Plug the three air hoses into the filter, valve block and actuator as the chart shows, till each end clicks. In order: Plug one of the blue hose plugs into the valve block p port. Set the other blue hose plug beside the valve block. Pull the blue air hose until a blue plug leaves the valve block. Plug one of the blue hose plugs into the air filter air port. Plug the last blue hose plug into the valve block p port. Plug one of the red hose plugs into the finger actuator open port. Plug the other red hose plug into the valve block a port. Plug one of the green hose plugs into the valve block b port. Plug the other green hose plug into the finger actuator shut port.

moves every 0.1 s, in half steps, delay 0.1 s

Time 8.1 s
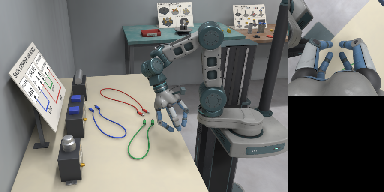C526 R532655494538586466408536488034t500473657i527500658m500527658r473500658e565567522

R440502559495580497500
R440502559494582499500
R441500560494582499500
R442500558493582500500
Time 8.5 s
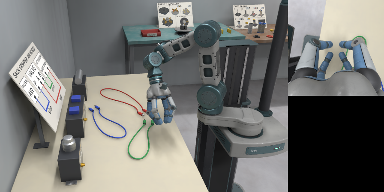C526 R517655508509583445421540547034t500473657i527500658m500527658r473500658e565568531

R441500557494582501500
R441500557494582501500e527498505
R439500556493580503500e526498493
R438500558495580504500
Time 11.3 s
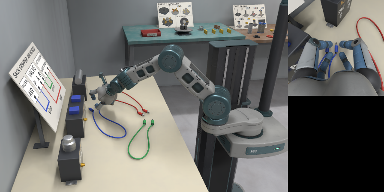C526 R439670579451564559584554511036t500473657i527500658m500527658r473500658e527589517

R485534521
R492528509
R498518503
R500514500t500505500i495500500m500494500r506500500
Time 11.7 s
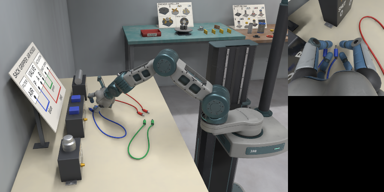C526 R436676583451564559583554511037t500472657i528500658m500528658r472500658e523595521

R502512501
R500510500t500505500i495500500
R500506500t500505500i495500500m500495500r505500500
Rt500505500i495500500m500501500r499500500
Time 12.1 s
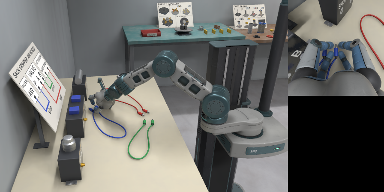C526 R436678583450563559583555511024t500478657i522500658m500522657r478500657e522597521

Rt500505500i495500500m500501500r499500500
Rt500505500i495500500
Rt500505500i495500500
Rt500505500i495500500
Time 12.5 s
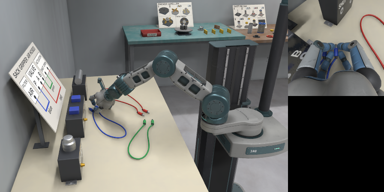C526 R436678583450563559583555511019t500484658i517500658m500522657r478500657e522597521

Rt500505500i494500500
Rt500505500i494500500
R500504500500500500500t500505500i494500500
Rt500506499i494500499
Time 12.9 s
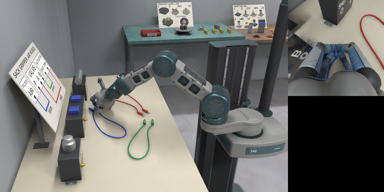C526 R436678583450563559583555511013t500489658i512500658m500522657r478500657e522597521

Rt500504498i494500497m500496499r504500499
Rt500509494i485500491m500487494r513500494
Rt500515489i475500483m500477488r523500488
Rt500519487i470500478m500472483r528500483
R500500500i471500479
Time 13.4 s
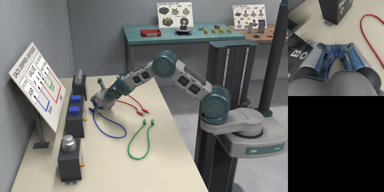C526 R436679583450563559583555511009t500492657i510500658m500519656r481500656e522597521

Rm500474484r526500484
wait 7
R500492500
R500482500
R502470501
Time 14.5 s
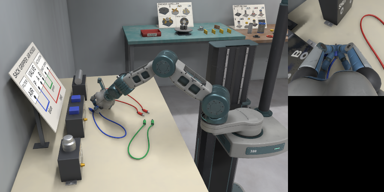C526 R436677583450563559583555511007t500492656i509500657m500518656r481500656e522596521

R506460499
R522454495493500496500
R539446491486500489500e541446507
R554440484469498474500
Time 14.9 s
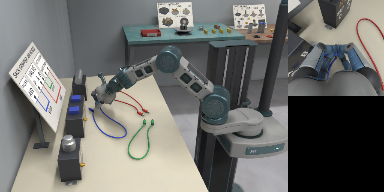C526 R441668582452568556585552509007t500492656i509500657m500518656r481500656e528588521

R562436475454494457500
R561440463444486446500
R558448456442478445500
R558456444453466450500
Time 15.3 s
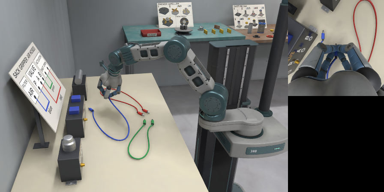C526 R454656574477595523597523503007t500492656i509500657m500518656r482500656e533583529

R561462429468454461500
R557472413484442476500
R549484406495434490500
R533498398497430498500
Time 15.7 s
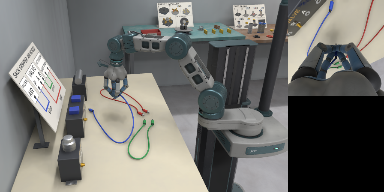C526 R465650556491599505591507540007t500492656i509500657m500518656r482500656e539578527

R517512397498430503500
R500526406500440526500
R486534416499452551500e577464468
R477538431495470572500e575470481
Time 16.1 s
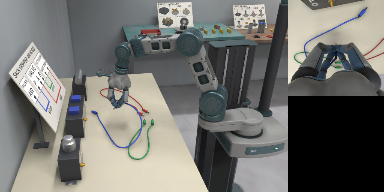C526 R465655536471596498563520575007t500492656i509500657m500518656r482500656e551572519

R463544446490482581500
R445550456487492577500
R431552467488498568500
R437546484490502546500
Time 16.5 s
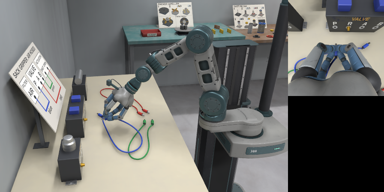C526 R453665526427567489536552578007t500492656i509500657m500518656r482500656e551572520

R450534497495502523500
R471516501
hold
hold
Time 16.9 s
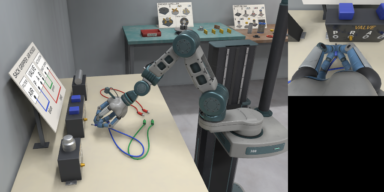C526 R446669525421560488531557576007t500492656i509500657m500518656r482500656e543576524

hold
hold
hold
R487500499499502497500
R473500495501502494500
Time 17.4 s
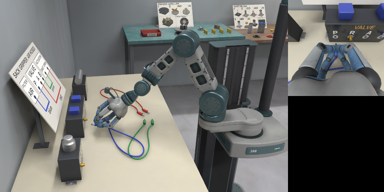C526 R446669525421560488531557576007t500492656i509500657m500518656r482500656e543576524

R466500491503500492500
R469500490501500491500
R474498493
R479500496
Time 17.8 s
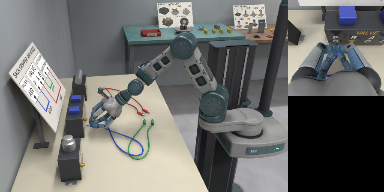C526 R439669524424564489535554576007t500492656i509500657m500518656r482500656e539578521

R480498497
R482498498
R482496498
R485498498
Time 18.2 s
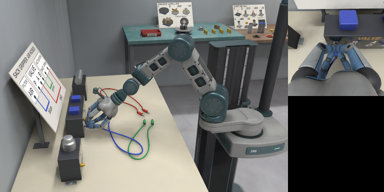C526 R435669523425565489535554576007t500492656i509500657m500518656r482500656e537580521

R489498498
hold
R491498499
hold
Rt500517489i472500480m500475485
R494498499t500511492i480500485m500481489r520500489
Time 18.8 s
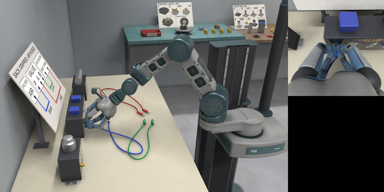C526 R435669523425565489535554576006t500492656i509500657m500518656r482500656e537580521

R496498500t500496498i498500495m500494497r506500497
R497498501t500485501i513500500m500505501r496500501
R502500501500500504500t500485502i515500501m500506502r494500502
R511504502498500518500m500506502r494500502
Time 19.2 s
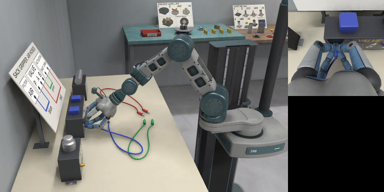C526 R435669523424564489535555576019t500483655i516500656m500522657r478500657e537580521

R520508503496500533500t500499503i500500502m500498501r498500501
R525510506493500541500t500502501i498500501m500501500
R526508507493500541500t500505500i496500500m500500499
R516506508495502527500t500503498i496500498m500495498r506500498
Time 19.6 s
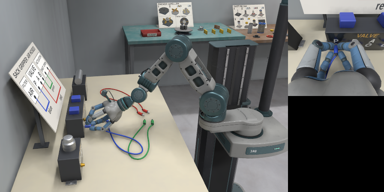C526 R439670523410542487519564574023t500481657i518500657m500523657r476500658e534583528

R506504506497502512500t500510495i486500492m500483492r517500492
Rt500502501i498500501m500498501r504500500
R498498503t500500502i501500502m500504502r502500501
R494498501t500501499i497500499m500494497r507500497
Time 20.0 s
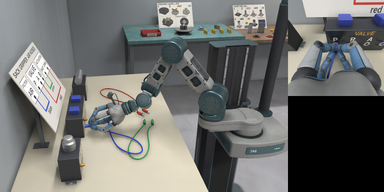C526 R440670524408537487516566573015t500485657i514500656m500519657r480500657e532585531

R488498500t500512493i482500490m500479490r522500489
R484498499t500512493i481500489m500478489r522500488
R479496499t500505498i491500496m500486494r514500494
R475496499t500500501i498500499m500493497r507500497
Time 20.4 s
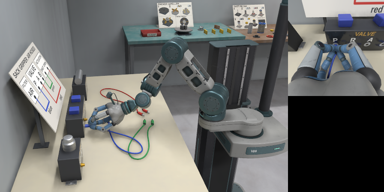C526 R439671524408538487517566573008t500489654i509500654m500517656r483500656e532585530

R473496498t500499501i499500500m500495498r506500498
R473498498i499500499
Rr507500498
R488496500t500498500i502500500m500497500r504500499
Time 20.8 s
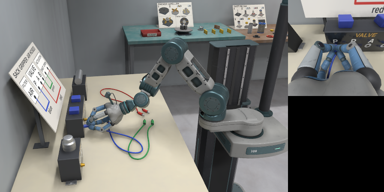C526 R438671524409538487517566573010t500488656i510500655m500517655r482500656e532586530

R499496502t500492501i509500502m500504501r497500500
R503498502t500487502i515500503m500508502r493500501
R503500502i514500502m500509501r492500500
Rt500493501i509500501r493500501
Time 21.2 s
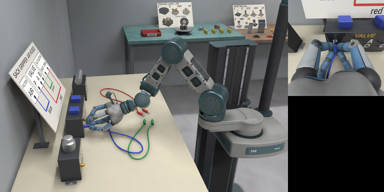C526 R438670524408537487516566573028t500476657i523500657m500524657r476500657e532585530

Rm500503500r495500501
Rr496500501
R502500501
hold
R504492500r499500500
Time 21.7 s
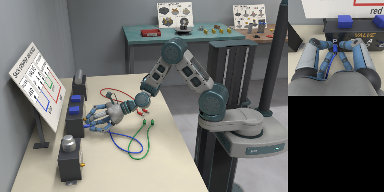C526 R438670524408537487516566573034t500473658i526500657m500527657r472500658e532585531

R509480501
R516466501r501500500
R522454502
R528446504r502500500
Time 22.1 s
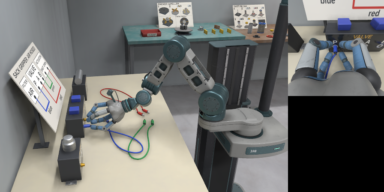C526 R441665524408537487516566573034t500473658i526500657m500527657r471500658e538581529

R531444503r502500500
R522464502
R509486501
hold
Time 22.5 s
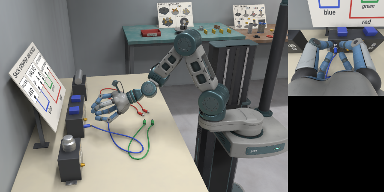C526 R446656525408537487516566573034t500473658i526500657m500527657r473500658e545575527

hold
hold
B509500498
B523500494
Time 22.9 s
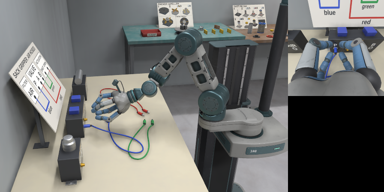C526 R446656525408537487516566573034t500473658i526500657m500527657r473500658e545575527

B536500491
B540500491
B534500491
B521500494
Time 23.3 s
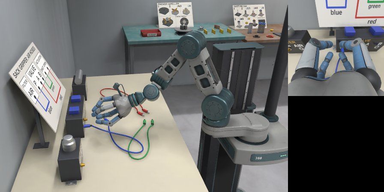C526 R448656513408537489518566573034t500473658i526500657m500527657r473500658e548575512

R500500504500500500500
hold
hold
hold
